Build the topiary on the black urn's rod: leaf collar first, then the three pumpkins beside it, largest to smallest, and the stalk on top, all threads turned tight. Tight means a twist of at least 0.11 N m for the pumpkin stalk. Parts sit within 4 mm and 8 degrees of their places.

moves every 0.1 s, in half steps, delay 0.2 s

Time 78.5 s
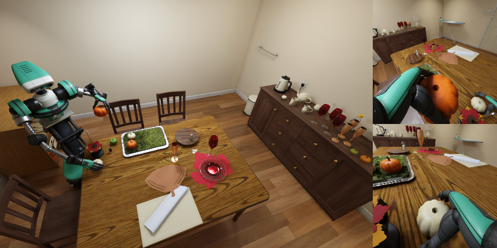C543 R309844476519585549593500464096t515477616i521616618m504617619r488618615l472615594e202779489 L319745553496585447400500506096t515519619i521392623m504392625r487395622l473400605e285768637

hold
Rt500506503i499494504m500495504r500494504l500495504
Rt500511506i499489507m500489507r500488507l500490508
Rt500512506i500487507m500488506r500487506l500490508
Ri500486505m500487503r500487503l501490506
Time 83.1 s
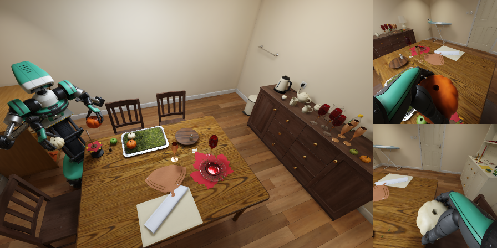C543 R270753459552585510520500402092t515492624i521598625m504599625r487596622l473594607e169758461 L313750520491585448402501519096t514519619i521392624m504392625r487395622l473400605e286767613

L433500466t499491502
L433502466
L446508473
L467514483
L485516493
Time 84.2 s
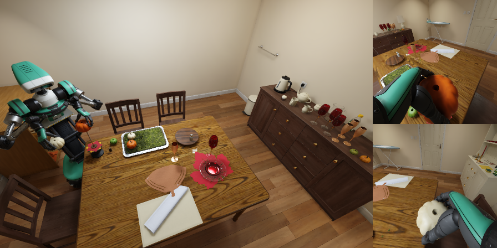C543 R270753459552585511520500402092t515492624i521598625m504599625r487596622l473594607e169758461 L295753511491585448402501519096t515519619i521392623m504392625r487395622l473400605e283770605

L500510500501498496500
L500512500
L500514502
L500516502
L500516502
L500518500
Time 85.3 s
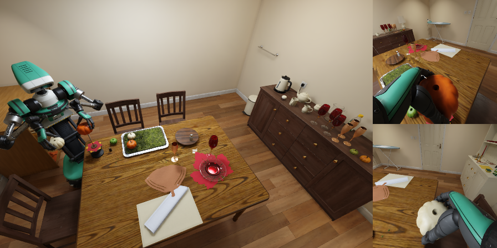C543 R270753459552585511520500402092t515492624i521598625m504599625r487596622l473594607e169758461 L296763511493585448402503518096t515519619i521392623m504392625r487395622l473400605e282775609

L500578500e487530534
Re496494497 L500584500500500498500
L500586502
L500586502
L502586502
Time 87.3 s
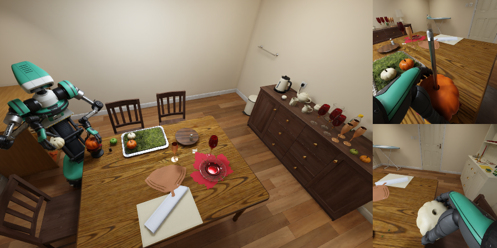C543 R270753459552585511520500402092t515491624i521598626m504599625r488596622l473594607e169757460 L296809511493585448402503518096t515527614i521384618m504384619r487387618l473394601e272790624

Lr500498499l499497497
Ll499497497
Rt499514503m501493500
hold
L500498502t500502498i500498498m500497498r500497498l499494495
L502490511t500508494i500492493m500492493r500492494l498490491
L504478521t500512490i500488490m500488490r500491492l497487487
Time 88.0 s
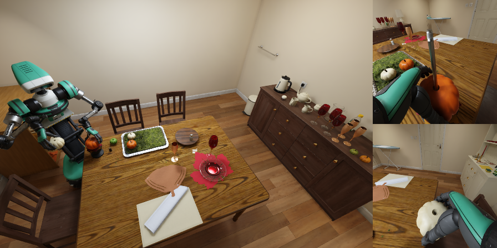C543 R270753459552585511520500402093t515490624i521598626m504599625r488596622l473594607e169757460 L296809511493585448402503518096t515524616i521382617m504382618r487381614l473388596e272790624

L509468538r500493494l497491490
L511462555r500494495l499496495
L516456573r500496497l499498498
R501500504 L520456584500498500500
R511500516500494500500 L536480587500492500500e502468582
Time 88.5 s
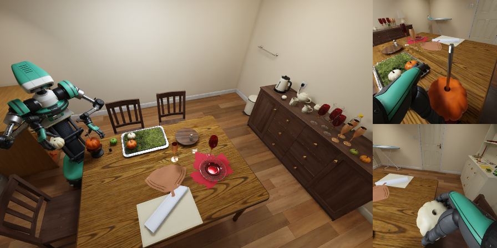C543 R270753459552585511520500402093t515490624i521598626m504599625r488596622l473594607e169757460 L298801523493585448402503518096t515536606i522370607m504370608r487370605l470376585e273787634

R524500531500486502500 L551508580500486502500t500498503i500503503m500503503r500503503l501503504e495470576
R541500549500478502500 L560538565500482502500t500492507i500509507m500508507r500509508l503508509
R553500562500474502500 L565558552500478502500t500488510i500512510m500512510r500512510l503510510
R561500573498470500500 L561574541500476502500t500489508i500513509m500513509r500513509l502511510
R564500578498466500500 L554580535500476502500t501492505i500512508m500513508r500514509l500511509
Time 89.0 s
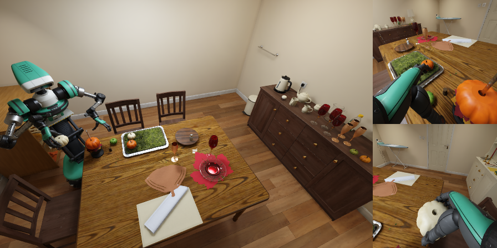C543 R277753468549585518534500406093t514490624i521598626m504599625r488596622l473594607e176758462 L311805541499585447400502505096t515530612i521377613m504376614r487377611l472382592e271782651

R559500573498468502500 L541578529500478502500t501495503i500512508m500512508r500513507l500510508
R553498564500472502500 L531572520500480500500t500496502i500510506m500510506r500506504l500505504
R541498549500478500500 L520556514500484500500t500496502i500505503m500505503r500505502l500504503e491516494
R528498534500484500500t501515503i499490501e523494509 L511540508500490500500t500495503i500504502m500503501
R513500519 L505520505500494500500t500492504
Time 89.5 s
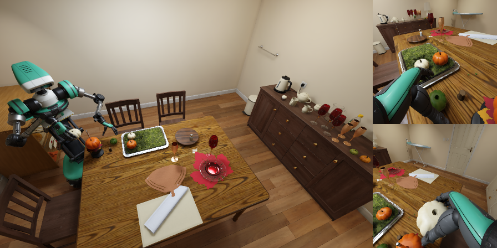C543 R292753486542586529557500418093t515490624i521598626m504599625r488596622l473594607e189758467 L322824548507585447401500487096t515519619i521393624m504393625r487392621l472394601e267786651

R503496507500498498500 Lt499500500m500502500
Lt500494501i499506502m500504500
Lt500497502i500499500m500501500
Lt500494502i500502500m500501500
R500500500 Lt500489503i500504501m500502501
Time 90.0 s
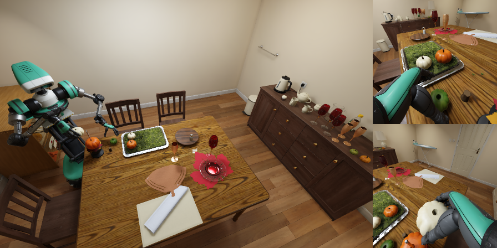C543 R293753489541586530560499420092t515491624i521597625m504598625r488596622l473594607e191757468 L323826548509585447401500484096t515512622i521399626m504396625r487394621l472396602e266787651

R500500510 Lt500500501i500497499m500499500
R503500527 Lt500502500i500495498m500500499r500502500l500501501
R505500548 Lt500506499i500492497m500497499r500501500l500501500
R507500567500498502500 L500500500
R507502577 Lr500499500l500499500
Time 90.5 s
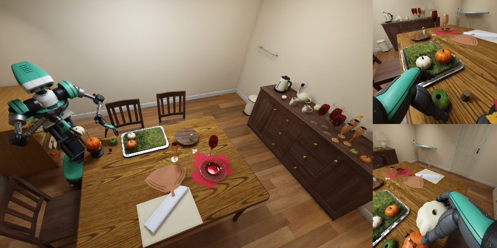C543 R294753494541586530560499420091t515491624i521597625m504598625r488596622l473594607e193758469 L323826548509585447401500484096t515511623i521400626m504396625r488395621l472397603e267787651

R507504575
R504512560
R503516537
R500518518
hold
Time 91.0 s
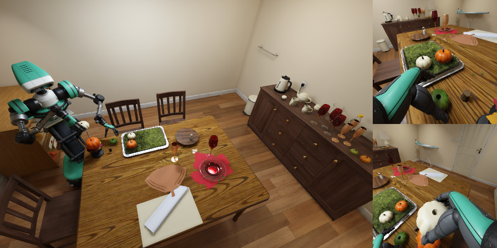C543 R296756510541586530560500420091t515491624i521597625m504598625r488596622l473594607e200759474 L323826548509585447401500484096t515512623i521399626m504394625r488394621l472396602e267787651

Rt499515503r500497500
hold
R500498500
R502500500498500502500
R502502500495500503500
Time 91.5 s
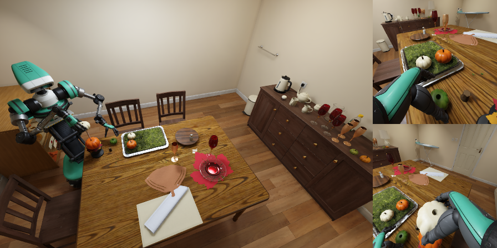C543 R296757511541586531561500420092t515491624i521597626m504598625r487595622l473594607e200759474 L323826548509585447401500484096t515512623i521399626m504394625r488394621l472396603e267787651

R502508500
R502512500
R500516500
R498516500e495502497
R498516500
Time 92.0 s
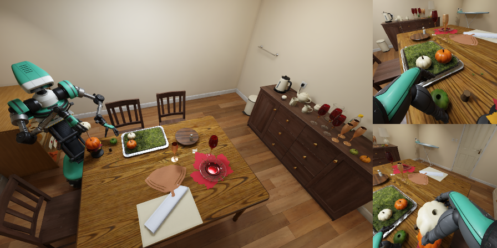C543 R296759511539587529561499421092t515491624i521597626m504598625r487595622l473594607e200760475 L323826548509585447401500484096t515512623i521399626m504394625r488394621l472396603e267787651

R500518500
R500526502
R500534500
R498544500
R498558500
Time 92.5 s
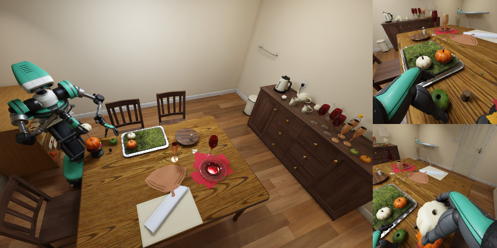C543 R296766511539587529561499421092t515491624i521597626m504598625r487595622l473594607e198762474 L323826548509585447401500484096t515512623i521399626m504394625r488394621l472396603e267787651

R498570500
R500576500e478528500
R500572498e480524500
R498562498500502500500e482522500
R498548500
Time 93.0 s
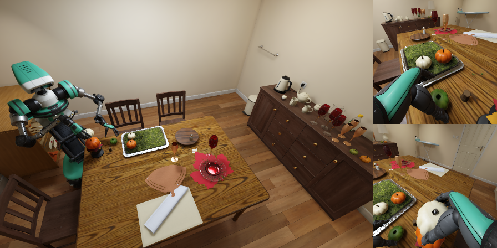C543 R296784511539587529561499421092t515491624i521597626m504598625r487595622l473594607e193770474 L323826548509585447401500484096t515512623i521399626m504394625r488394621l472396603e267787651

R500534500
R500522498t499508502i499495501m501497500r500499500
Rt499500500i500500501m500500501r500501500
R498500500t500499500i500501500m500501500l500501500
Rt500499499i500501500m500502500r500502500l500502499
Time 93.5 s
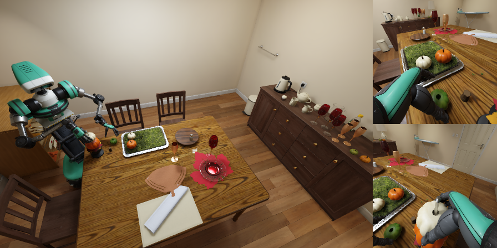C543 R296792511539587529560499420094t515489623i521598626m504599625r487596622l473594607e191773475 L323826548509585447401500484096t515512623i521399626m504394625r488394621l472396603e267787651

Rt500497499i500502500m500502500r500502500l500503499
Rt500497498i500503500m500503500r500503500l500502499
Rt500497498i500506499m500506500r500506500l500505498
Rt500499499i500506498m500506499r500510499l500506497
Rt500501500r500508499l500507496
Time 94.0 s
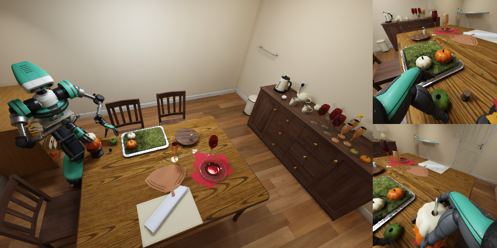C543 R296792511539587529560499420096t515486622i521602625m504603626r487600622l473596607e191773475 L323826548509585447401500484096t515512623i521399626m504394625r488394621l472396603e267787651

Rt500502501l499508495
Rt500501501l499505497
hold
Rl499504498
hold
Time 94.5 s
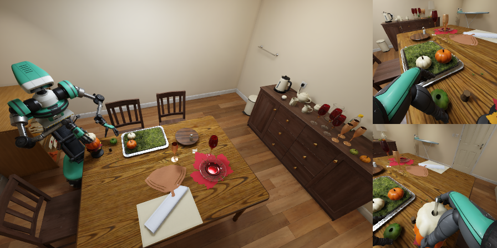C543 R296792511539587529560499420096t515486622i521604625m504607625r487608621l473601604e191773475 L323826548509585447401500484096t515512623i521399626m504394625r488394621l472396603e267787651

hold
R493490495t500495497i500510495m500506497r500506497l500506496 Lt500496501i500500499m500505500r500505500l500502501
R482478486t500489494i500508495m500510494r500509495l501507495
R468464475t498491495r500509495 Li500500499
R457452469t500494497i500507495l500505496 Lt500496501i500495499l500502501
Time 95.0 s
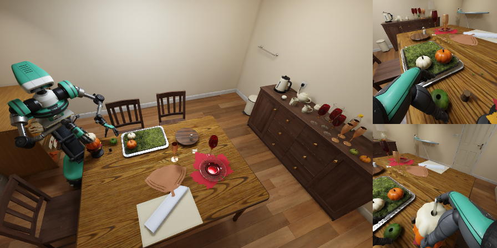C543 R294790510539587529560499420096t515483620i521610622m504612622r487612618l472609599e190773474 L323826548509585447401500484094t515509624i521402627m504398625r488398621l472398603e267787651

R447444457500502500500t500498499l499504497 Lt500492502i500497500m500502501
R442442445500508500500e450472466 Lt500499500i500496498m500501500l500499500
R446452432500518498500e449474469 Lt500496501i500498500m500502501l500500501
R458464424503528496500e454480476 Lt500504499i500499499m500499500
R468480424503534496500 Lm500499500
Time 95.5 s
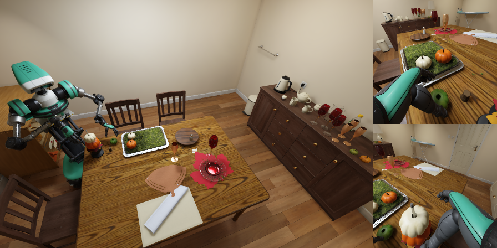C543 R281776497542587526555498416096t515477617i521617618m504617619r487618615l472615595e178767466 L323826548509585447401500484089t515504625i521400625m504400625r488399621l472398604e267787651

R476486428503536496500
R480490429503536495500 L500508498500492500500
R480490429501536494500 L503516495500484500500
R480490429501536496500 L504532493502480500500
R479490431501536496500 L504546493502482500500
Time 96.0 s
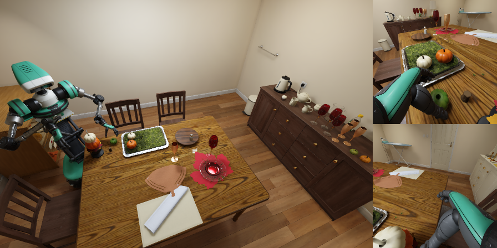C543 R275772477553584513526499403096t515477617i521617618m504617619r487618615l472615595e171765464 L323828548511585448402500479092t515507625i521400625m504400625r488399621l472401605e266789649

R480492435501534496500e491492494 L501558496500488500500
R482494445503530496500e493490495 L500558500
R488494459501522496500 L500548500
R492492470500516498500 L500534500
R495498485 L498520500
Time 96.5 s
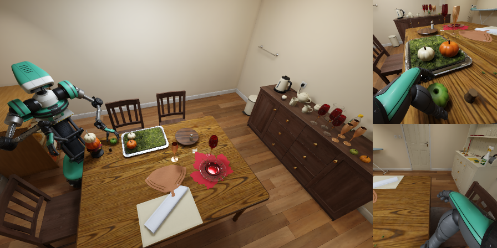C543 R270770460557582498497500400096t515477617i521617618m504617619r487618615l472615595e169763462 L324842547516585449405500470092t515507624i521400625m504399625r488399621l472401605e262795644

R499498496
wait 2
Lt500495500i500507500m500505500r500506500l500505502
Lt500489500i500512500m500511500r500512500l500510504
Lt500489500i500513500m500512500r500513500l500512503
Lt500490500i500512500m500512500r500513500l500509501
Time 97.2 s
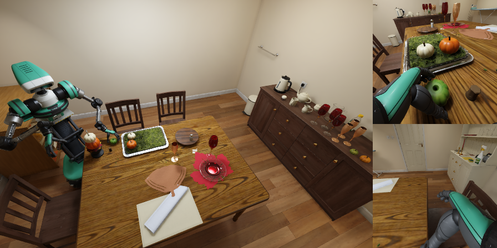C543 R270770459557582497495500400096t515477617i521617618m504617619r487618615l472615595e169763462 L324844547516585449405500470086t515504625i521404625m504402625r488402621l472405607e261795643

Lt500490500i500506500m500512500r500511500l500502500
Lt500496500i500502500m500499500r500503500
Lt501489500i500503500m500499499
Lt500484500i500506500m500500499
hold
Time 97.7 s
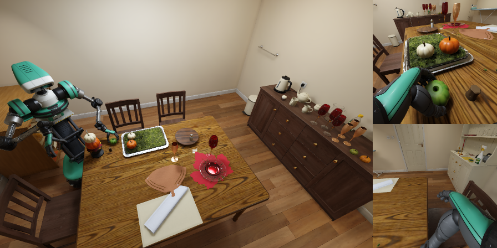C543 R270770459557582497495500400096t515477617i521617618m504617619r487618615l472615595e169763462 L324844547516585449405500470070t515497624i521413625m504412626r488417621l473415610e261795643

Lt500485500i500510500m500506500r500503500l500502500
L500494502t501486500i500511500
L500486502
L500476500t501485500
L500464498
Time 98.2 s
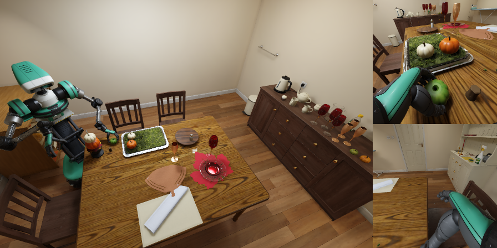C543 R270770459557582497495500400096t515477617i521617618m504617619r487618615l472615595e169763462 L324843547516585449405500470068t515495625i521413625m504411625r487417621l473416610e262795644

L500448500e515484505
L500434498e519480508
L501422496500502500500e522480504
L499410494500504502500e522480502
L498400489500508502500e527478499
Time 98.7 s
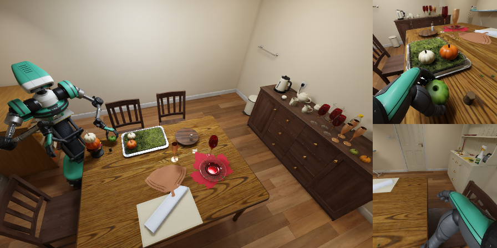C543 R270770459557582497495500400096t515477617i521617618m504617619r487618615l472615595e169763462 L324830547516585449405500470068t515496625i521413625m504412625r487417621l473417610e265791645

L495394485500510500500e528476493
L495390485500510500500e529474487
L497388485500512500500e532472482
L497390485500512500500e533472476
L495392483500512500500e532472472
